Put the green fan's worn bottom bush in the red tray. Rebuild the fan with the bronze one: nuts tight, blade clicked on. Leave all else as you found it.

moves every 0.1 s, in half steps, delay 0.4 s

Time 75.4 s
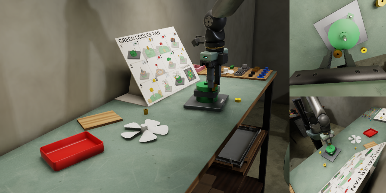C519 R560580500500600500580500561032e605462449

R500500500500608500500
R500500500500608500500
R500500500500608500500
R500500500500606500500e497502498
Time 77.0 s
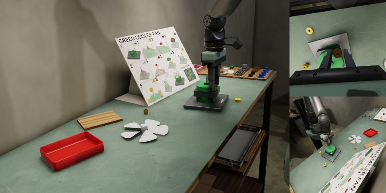C519 R560580500500600500441500419032e598462443

hold
R500500500500476500500
R500500500500432500500
R500500500500402500500
R500500500500394500500
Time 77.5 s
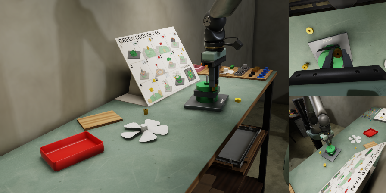C519 R560580500500600500441500419023e598462443

R500500500500392500500
R500500500500392500500
R500500500500394500500
R500500500500394500500
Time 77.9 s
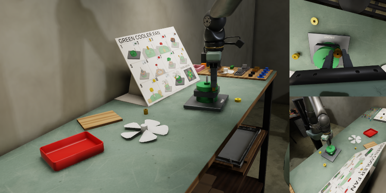C519 R560580500500600500482500402023e599462444

R500500500500392500500
R500500500500392500500
R500500500500392500500
R500500500500392500500
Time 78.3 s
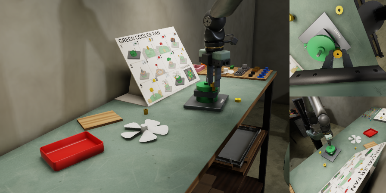C519 R560580500500600500559500419023e601462445

R500500500500392500500
R500500500500394500500
R500500500500394500500
R500500500500392500500
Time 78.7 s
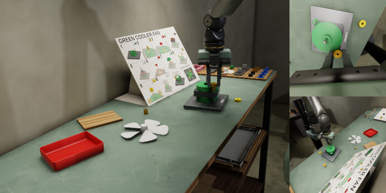C519 R560580500500600500599500489023e603462447

R500500500500392500500
R500500500500392500500e514502515
R500500500500392500500
R500500500500394500500
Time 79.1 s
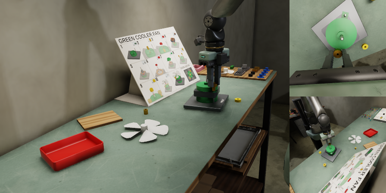C519 R560580500500600500576500565023e605462448

R500500500500394500500
R500500500500392500500
R500500500500392500500
R500500500500392500500
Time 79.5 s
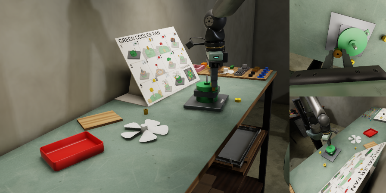C519 R560580500500600500503500600023e608462450

R500500500500392500500
R500500500500392500500
R500500500500392500500
R500500500500392500500
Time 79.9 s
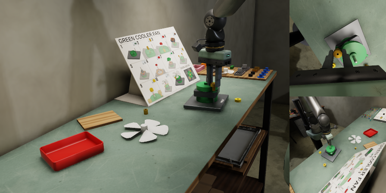C519 R560580500500600500429500571023e610462452

R500500500500418500500
R500500500500462500500
hold
hold
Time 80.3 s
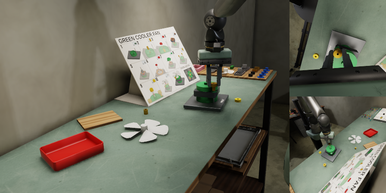C519 R560580500500600500400500496023e613463455

R500500500500546500510
R500500500500592500500
R500500500501606498500
R500500500501606498500
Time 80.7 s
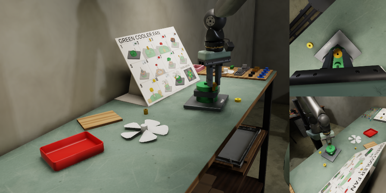C519 R560580500500600500409500459023e614463456

R500500500500608500500
R500500500500608500500
R500500500500608500500
R500500500500606500500
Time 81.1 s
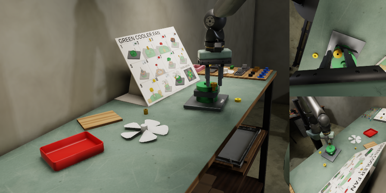C519 R560580500500600500401500513033e612463454

R500500500500606500500
R500500500500608500500
R500500500500608500500
R500500500500606500500
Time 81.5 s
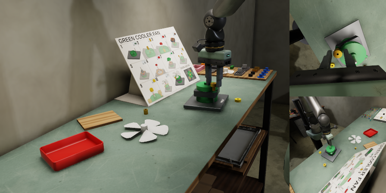C519 R560580500500600500442500581033e609462452

R500500500500606500500
R500500500500608500500
R500500500500608500500
R500500500500606500500
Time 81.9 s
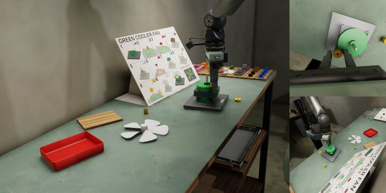C519 R560580500500600500520500598033e607462450

R500500500500606500500e497500498
R500500500500608500500
R500500500500608500500
R498500499500608500500
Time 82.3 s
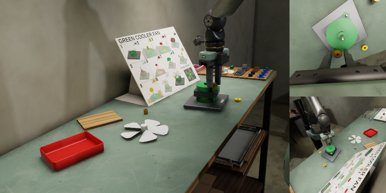C519 R560580500500600500586500552033e604462448

R500500500500608500500
R500500500500608500500
R500500500500606500500
R500500500500606500500
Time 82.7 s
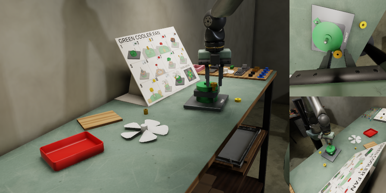C519 R560580500500600500596500473033e603462447

R500500500502606501500
R500500500502608501500
R500500500500608500500
R500500500500600500500
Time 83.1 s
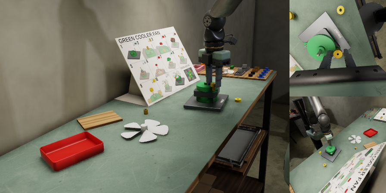C519 R560580500500600500545500411033e601462445

R500500500500562500500
hold
R500500500500502500500
hold
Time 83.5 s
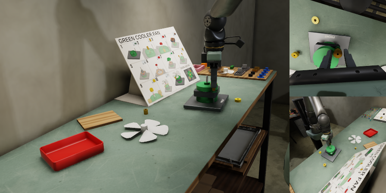C519 R560580500500600500465500406033e598462443

R500500500500500500467
hold
hold
R500500500
R500500500500492500500
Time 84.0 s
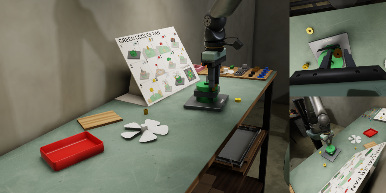C519 R560580500500600500441500419033e598462442

R500500500500454500500
R500500500500414500500
R500500500500396500500
R500500500500392500500
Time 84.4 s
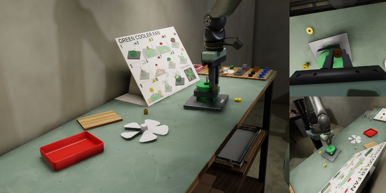C519 R560580500500600500441500419022e598462442

R500500500500392500500
R500500500500392500500
R500500500500392500500
R500500500500394500500
